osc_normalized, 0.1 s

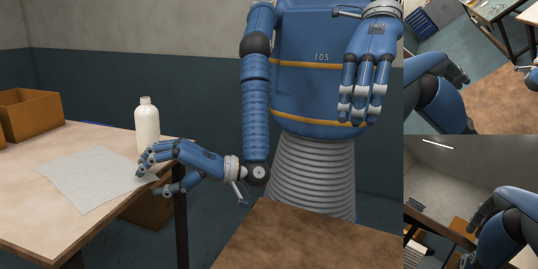R 835 -325 758, 39 -78 -50, 23 -44 87, 55, tips 27 34 198, 37 115 200, 7 115 200, -22 116 194. L 585 157 988, 0 0 -100, -100 0 0, 154, tips 26 17 196, 37 -167 198, 7 -168 200, -22 -169 194. Camera 1422 197 1209, -80 -47 -37, -50 86 -2

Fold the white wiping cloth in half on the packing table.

[-0.003, 0.005, 0.008, 0.000, 0.000, 0.000, 0.31, 0.001, 0.015, 0.000, 0.000, -0.020, -0.002, 0.000, -0.012, 0.002, 0.000, -0.015, 0.000, 0.000, 0.000, 0.000, 0.000, 0.000, 0.000, -1.00, 0.000, 0.000, 0.000, 0.000, 0.000, 0.000, 0.000, 0.000, 0.000, 0.000, 0.000, 0.000]
